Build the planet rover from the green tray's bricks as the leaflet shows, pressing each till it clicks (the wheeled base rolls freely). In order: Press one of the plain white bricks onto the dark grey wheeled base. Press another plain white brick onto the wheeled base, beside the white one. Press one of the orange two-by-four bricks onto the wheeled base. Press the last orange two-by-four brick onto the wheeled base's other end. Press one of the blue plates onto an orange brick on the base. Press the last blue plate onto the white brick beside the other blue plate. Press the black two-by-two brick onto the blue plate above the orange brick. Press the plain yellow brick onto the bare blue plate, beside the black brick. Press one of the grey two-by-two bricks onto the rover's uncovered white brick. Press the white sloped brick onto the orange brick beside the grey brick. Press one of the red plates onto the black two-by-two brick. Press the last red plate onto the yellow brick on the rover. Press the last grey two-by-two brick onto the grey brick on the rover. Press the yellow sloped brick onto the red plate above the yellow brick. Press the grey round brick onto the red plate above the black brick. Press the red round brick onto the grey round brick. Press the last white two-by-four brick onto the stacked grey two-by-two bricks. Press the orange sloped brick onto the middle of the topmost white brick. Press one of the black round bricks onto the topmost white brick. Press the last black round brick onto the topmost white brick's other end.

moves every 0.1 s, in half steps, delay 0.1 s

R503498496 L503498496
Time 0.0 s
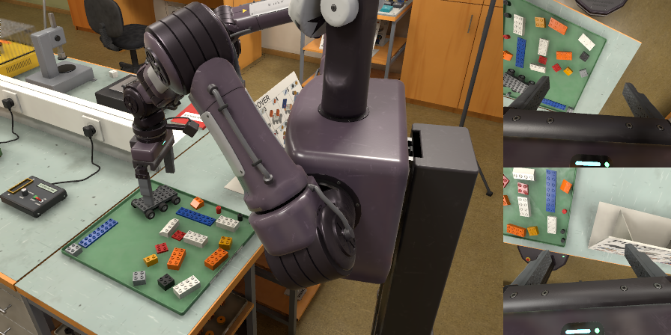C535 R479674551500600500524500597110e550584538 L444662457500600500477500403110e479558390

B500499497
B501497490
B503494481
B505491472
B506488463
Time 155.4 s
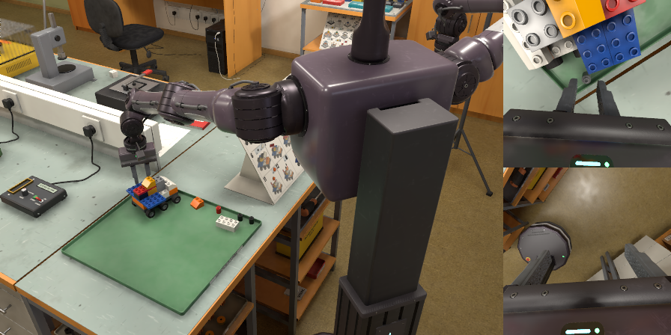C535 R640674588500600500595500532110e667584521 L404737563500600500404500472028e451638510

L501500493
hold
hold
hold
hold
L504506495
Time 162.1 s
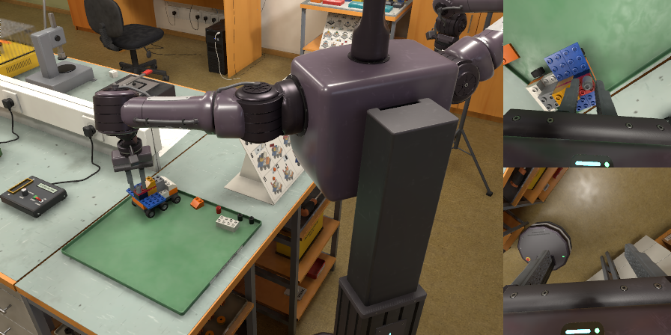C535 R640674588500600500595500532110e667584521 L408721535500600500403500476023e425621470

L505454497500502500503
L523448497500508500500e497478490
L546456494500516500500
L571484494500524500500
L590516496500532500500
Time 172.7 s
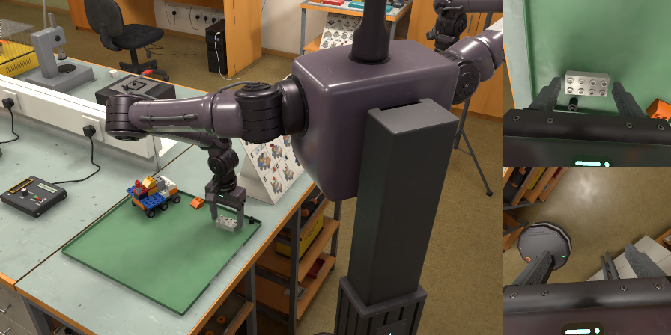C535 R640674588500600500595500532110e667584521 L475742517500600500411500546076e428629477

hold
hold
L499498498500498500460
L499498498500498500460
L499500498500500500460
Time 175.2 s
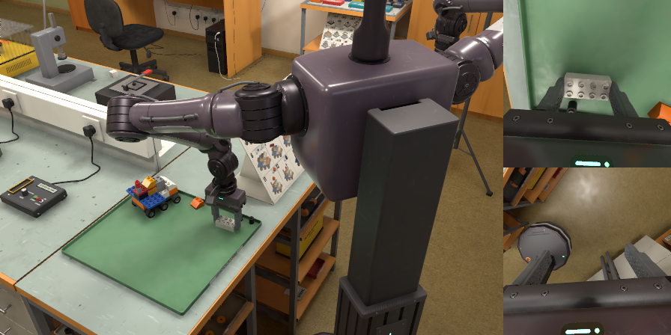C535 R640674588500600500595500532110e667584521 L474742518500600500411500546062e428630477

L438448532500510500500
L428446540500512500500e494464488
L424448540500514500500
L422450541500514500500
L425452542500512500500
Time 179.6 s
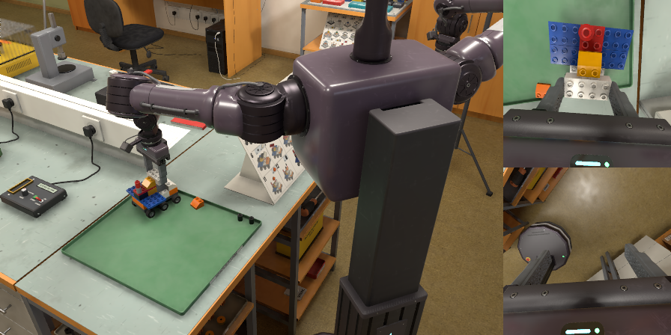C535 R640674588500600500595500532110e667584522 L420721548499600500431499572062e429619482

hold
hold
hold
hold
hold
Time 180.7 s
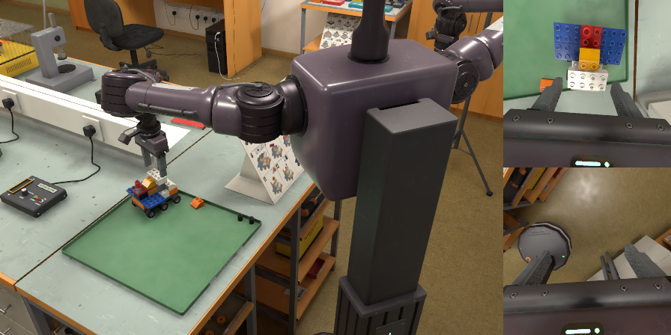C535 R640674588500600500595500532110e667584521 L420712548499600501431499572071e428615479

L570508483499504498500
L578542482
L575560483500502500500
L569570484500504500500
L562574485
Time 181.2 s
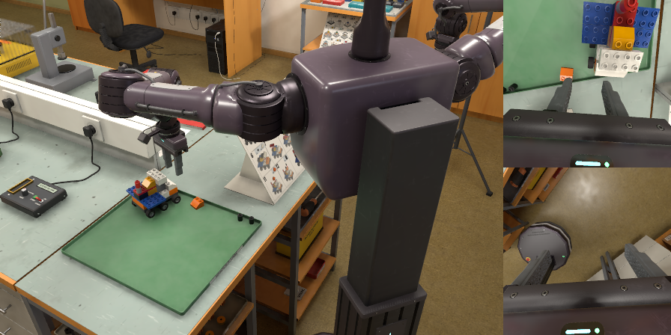C535 R640674588500600500595500532110e667583521 L437714545499600500432499574041e427615478

L553576486
L541572488501502497500e511526530
L523558492e509522522
L510540497e507522514
L501522497e506512511
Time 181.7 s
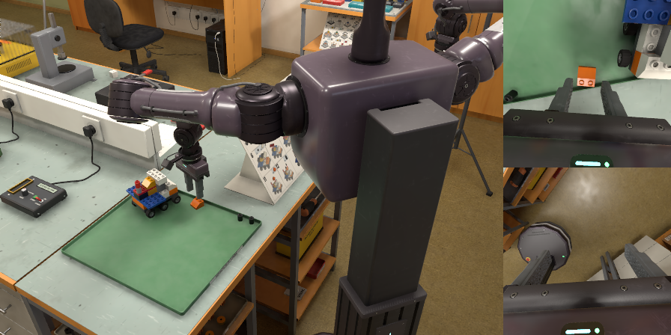C535 R640674588500600500595500532110e667584521 L449734542500600500434500575041e429623484

hold
L499498498
hold
hold
L502504499
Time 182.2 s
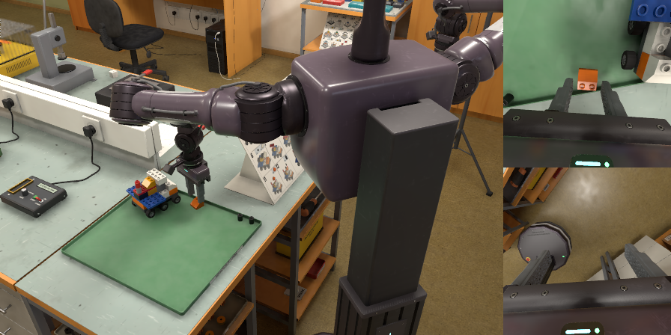C535 R640674588500600500595500532110e667584521 L450737542500600500434500575041e430624484

L504510498
L503516496
L501520497
L501522497
L499520498
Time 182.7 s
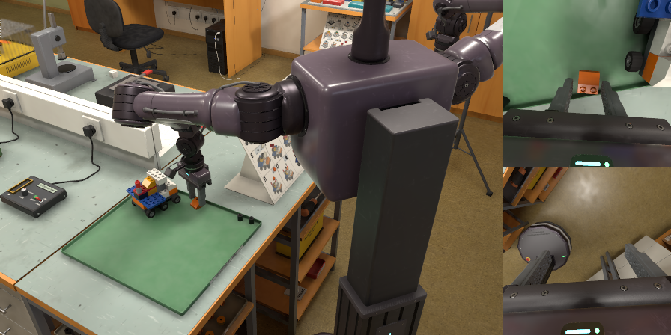C535 R640674588500600500595500532110e667584521 L450741542500600500434500575041e431626486

L498512496
hold
hold
L501498497501500502460
hold
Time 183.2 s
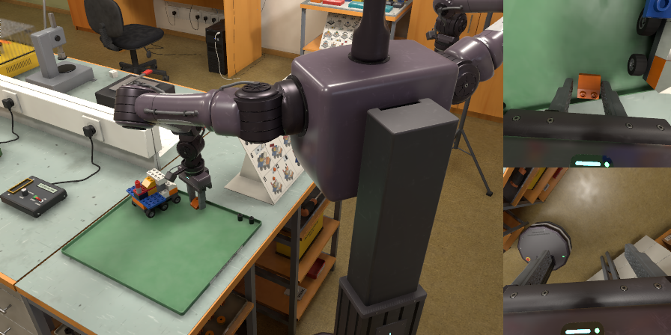C535 R640674588500600500595500532110e667584521 L450744542500600500434500575041e431628486

hold
hold
hold
hold
hold
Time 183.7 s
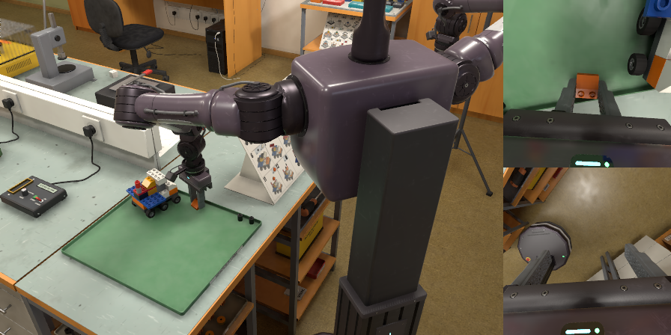C535 R640674588500600500595500532110e667584521 L450743542499600500434499575030e431628486

hold
L499476498
L499448498
L497426499500504500500
L495416498499514498500e491460487
L487428500499538498500
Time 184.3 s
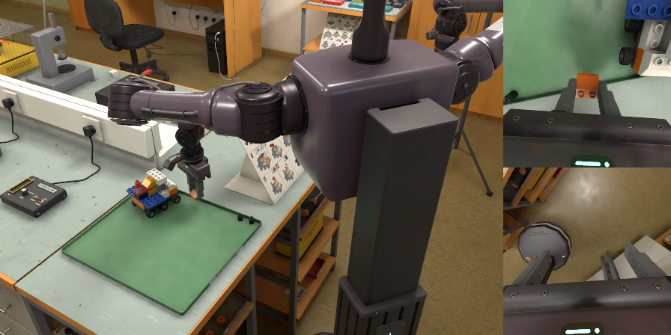C535 R640674588500600500595500532110e667584521 L450731542500600501436499577030e429623483

L479446502498562501500
L472456503498576501500
L471462504500584500500
L471468504500588500500e499474498
L468472503501588502500e504470503
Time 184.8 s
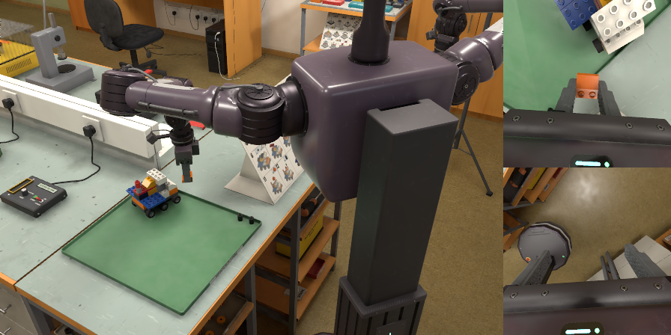C535 R640674588500600500595500532110e667584521 L443717544500600500497500600030e428615479

L471474504501588502500e503474501
L471474504500588500500
L469476505500588500500e500490500
L470482502498588501500e500496500
L470482502498588501500
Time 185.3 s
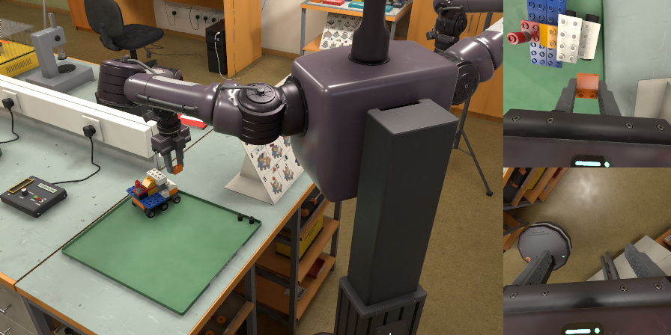C535 R640674588500600500595500532110e667584521 L435711545500600500573500569030e428609478

L471482504500590500500
L471484504501590502500e502494504
L471488504500588500500e501500506
L469492505500588500500
L471494504500588500500e503500510
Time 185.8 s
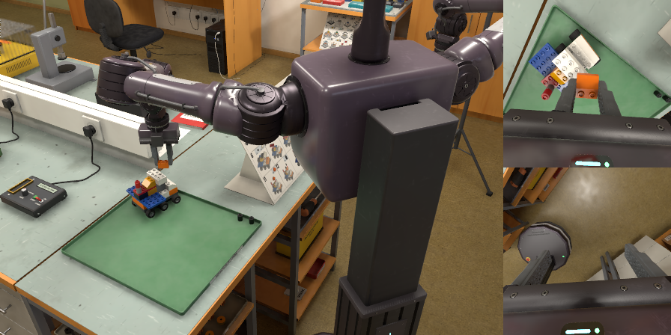C535 R640673588500600500595500532110e667584521 L427707547500600500600500490030e428608478

L472502503500584500500e503504510
L474510502500578500500e503516514
L480520501501558502500
L488530499501532502500
L496522500500514500500
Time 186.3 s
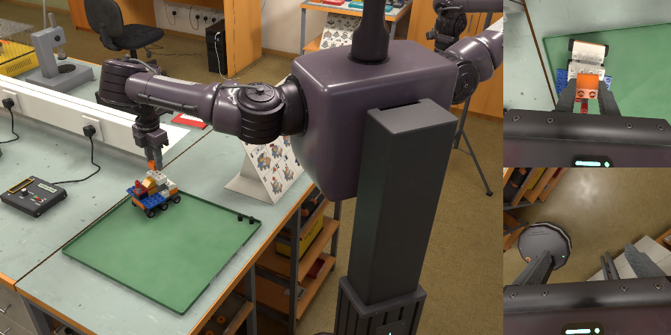C535 R640674588500600500595500532110e667584521 L420711548499600500571501429030e429610481

L501512497
L501502497
hold
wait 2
L499506498500502500500
L499510498500504500500
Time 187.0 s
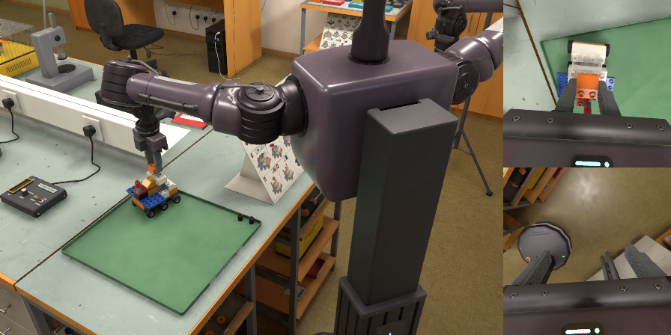C535 R640674588500600500595500532110e667584521 L420713548500600500569500428030e429611481

L501510497
L501506497
L501504497
L501504497
L501508497
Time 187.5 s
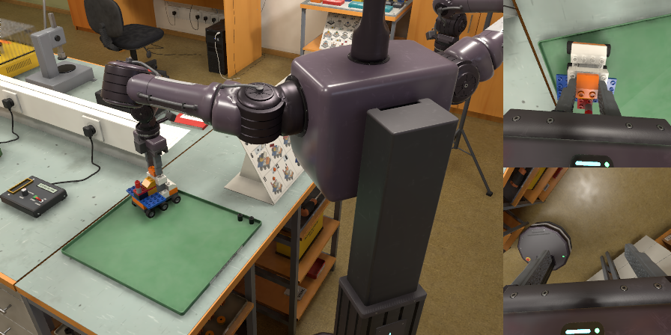C535 R640674588500600500595500532110e667584521 L420715548500600500568500427030e429612482

L499512498
L497518495
L496524493
L496522493
hold
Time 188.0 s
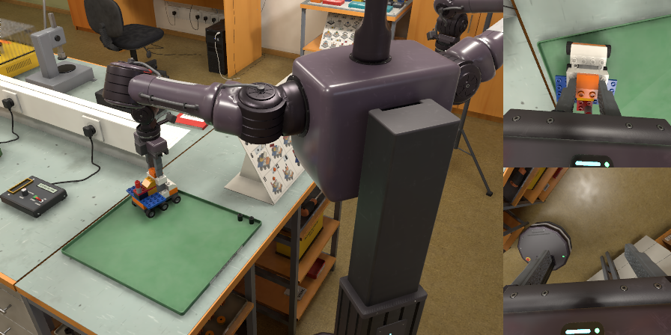C535 R640674588500600500595500532110e667584521 L420716548500600500568500427030e429612483

hold
L497510495
L498500496500500500510
L499498498500500500509
hold
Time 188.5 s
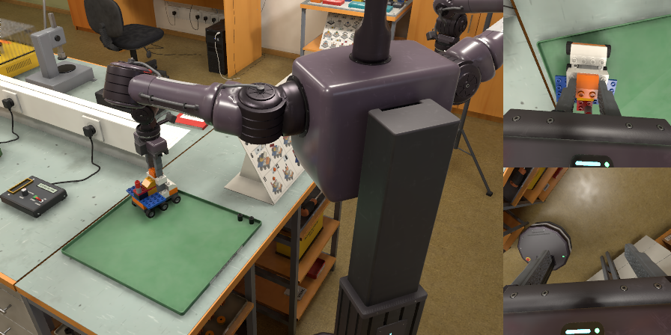C535 R640674588500600500595500532110e667584521 L420716548500600500568500427030e429612483

hold
hold
hold
hold
hold
L501474497
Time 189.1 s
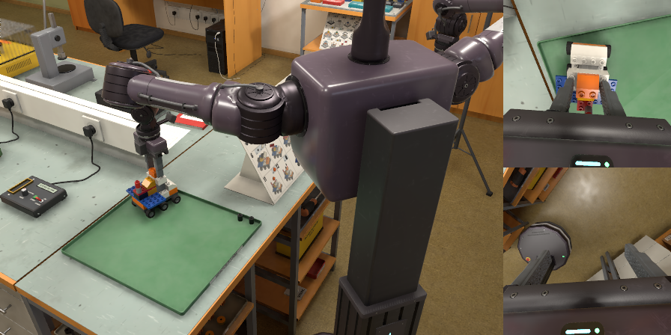C535 R640674588500600500595500532110e667584521 L419716548500600500568500427039e429612482

L503448496
L511434494502494499500
L525436487500486500489
L555472476500468500500
L582514466500450500500
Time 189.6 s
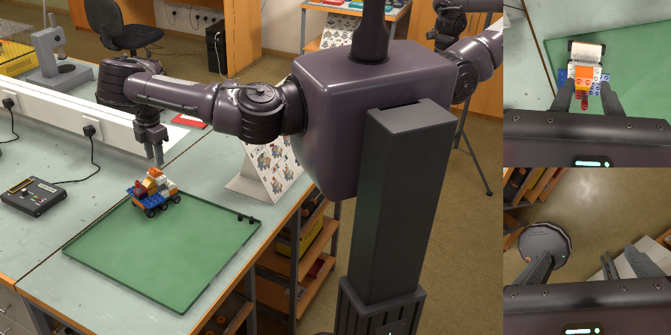C535 R640674588500600500595500532110e667584521 L422704547500600500572500430039e428608477

L592536461500444500500
L595540462500442500500
L595544462499442498500e499516503
L595546462501442497500e502516512
L593546463502444499500
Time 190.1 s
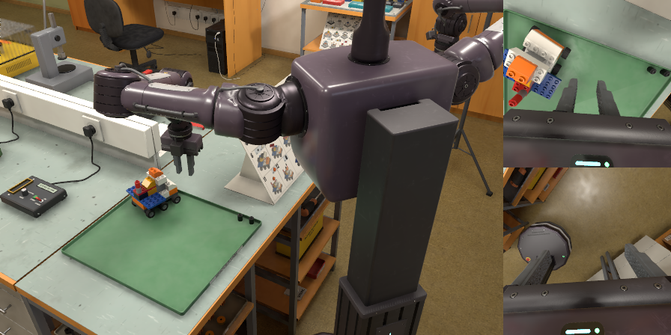C535 R640674588500600500595500532110e667584521 L447712538499600500597501475028e426612473

L591548462502444499500
L589550463499444498500
L589550463499446498500
L583554465500448500500
L575554470502452499500
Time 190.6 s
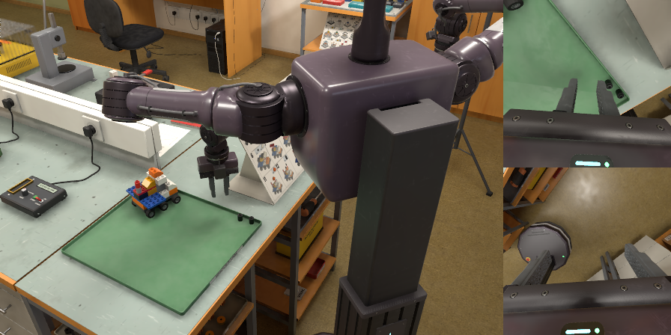C535 R640674588500600500595500532110e667584521 L472726528500600500596500528028e428620481

L551548478502466499500
L527538486500482500500
L510520493
hold
hold
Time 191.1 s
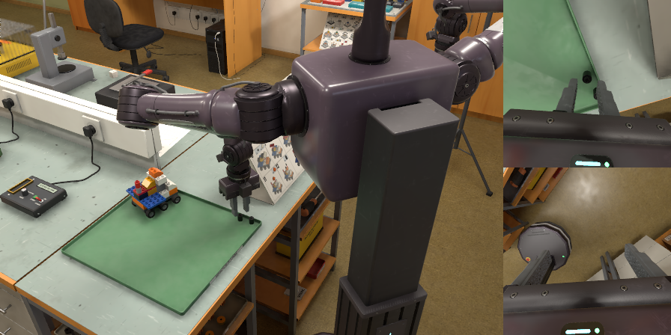C535 R640674588500600500595500532110e667584521 L485737523499600500585501552028e432629488

hold
L499500498
hold
L497500499
hold
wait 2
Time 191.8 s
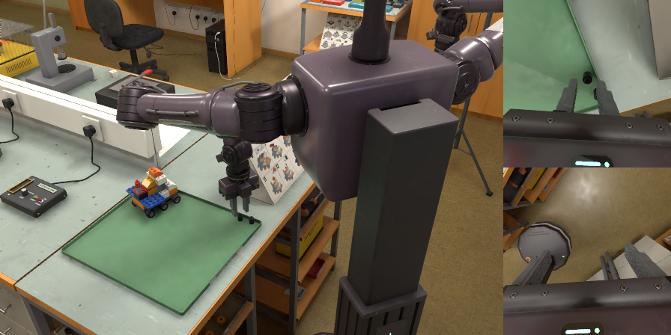C535 R640674588500600500595500532110e667584521 L484737523500600500585500552028e432629488

L500510496e505500509
L500518496
L499520498
L499516498
L500510496
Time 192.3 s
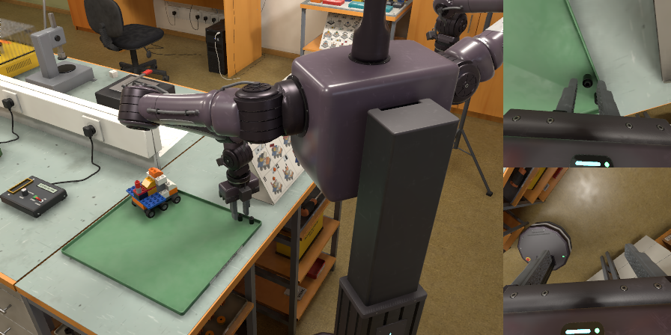C535 R640674588500600500595500532110e667584521 L484741523500600500586500552028e433630489

hold
hold
L499498498500500500472
hold
hold
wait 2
